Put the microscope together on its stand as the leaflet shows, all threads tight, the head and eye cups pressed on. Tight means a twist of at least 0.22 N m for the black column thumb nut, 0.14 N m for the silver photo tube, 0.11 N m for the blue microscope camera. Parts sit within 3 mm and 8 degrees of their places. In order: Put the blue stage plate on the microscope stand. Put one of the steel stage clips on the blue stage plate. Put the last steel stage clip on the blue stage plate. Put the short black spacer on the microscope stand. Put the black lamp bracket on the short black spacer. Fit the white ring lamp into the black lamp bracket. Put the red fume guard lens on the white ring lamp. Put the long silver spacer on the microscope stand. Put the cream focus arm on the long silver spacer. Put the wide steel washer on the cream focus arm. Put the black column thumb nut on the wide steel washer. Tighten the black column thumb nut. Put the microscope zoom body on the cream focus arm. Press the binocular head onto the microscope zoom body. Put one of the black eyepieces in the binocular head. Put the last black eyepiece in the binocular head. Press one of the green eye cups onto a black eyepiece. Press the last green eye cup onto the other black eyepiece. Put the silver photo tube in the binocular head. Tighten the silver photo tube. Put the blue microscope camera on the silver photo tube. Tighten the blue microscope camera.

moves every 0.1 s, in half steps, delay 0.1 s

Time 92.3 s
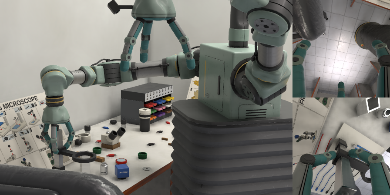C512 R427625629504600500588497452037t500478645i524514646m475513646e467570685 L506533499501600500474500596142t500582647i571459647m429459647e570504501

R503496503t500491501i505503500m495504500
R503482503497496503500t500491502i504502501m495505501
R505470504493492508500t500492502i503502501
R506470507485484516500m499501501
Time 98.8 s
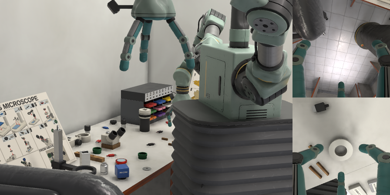C512 R542643778500600500600500501090t500447647i546526647m454526647e573523762 L506533499501600500474500596142t500582647i571459647m429459647e569504501

hold
hold
R501498498
R501498496
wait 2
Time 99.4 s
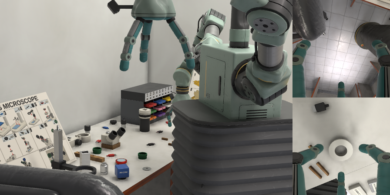C512 R542643778500600500600500501090t500447647i546526647m454526647e572523762 L506533499501600500474500596142t500582647i571459647m429459647e569504501

hold
R501518498
R501536496
R501548496
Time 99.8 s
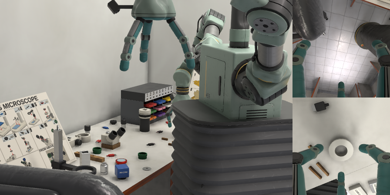C512 R542645777500600500600500501090t500447647i546526647m454526647e572523762 L506533499501600500474500596142t500582647i571459647m429459647e569504501

R503544499t500503500i498499500m502499500
R504536501t500504500i495497500m505497500
R502528501t500503500i497498500m503498500e490524509
R503516499t500501500i499500500m501500500
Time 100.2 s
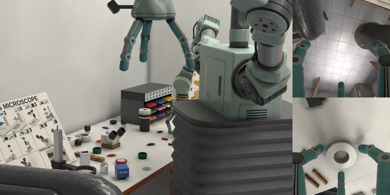C512 R542653777500600500600500501084t500450647i543525647m457525647e567529765 L506533500501600500474500596142t500582647i571459647m429459647e569504501

Rt500505499i494497499m506497499
Rt500503500i498499500m502499500
Rt500504500i495496500m506497500
Rt500500501i501500500m499500500
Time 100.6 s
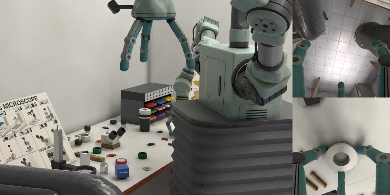C512 R542655777500600500600500501076t500454646i539523646m461523646e567531766 L506533499501600500474500596142t500582647i571459647m429459647e569504501

Rt500505500i496497500m504498500
Rt500505500i496498500m504497500
Rt500505500m504498500
Rt500502500m502499500
Rt500508498i491495498m509495498
Rt500513497i484491496m515491496
Rt500514496i482489495m518490495
Rt500513497
hold
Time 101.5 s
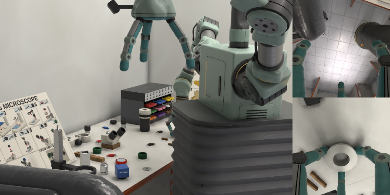C512 R542655777500600500600500501068t500458646i536522646m464521646e567531766 L506533499501600500474500596142t500582647i571459647m429459647e569504501

Rm516490496
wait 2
R503494499
R503490499
R503484499
R502476501
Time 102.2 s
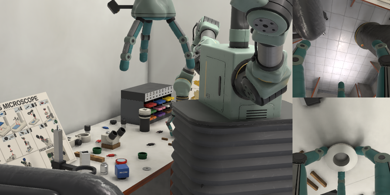C512 R542654777500600500600500501068t500458646i537521646m464521646e567531765 L506533500501600500474500596142t500582647i571459647m429459647e569504501

R502474501
hold
hold
hold
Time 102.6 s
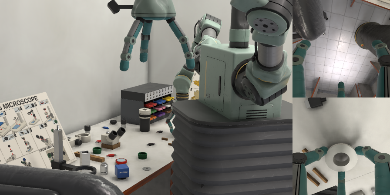C512 R542651777500600500600500501068t500458646i537521646m464521646e569528764 L506533499501600500474500596142t500582647i571459647m429459647e569504501

hold
hold
hold
R504498501
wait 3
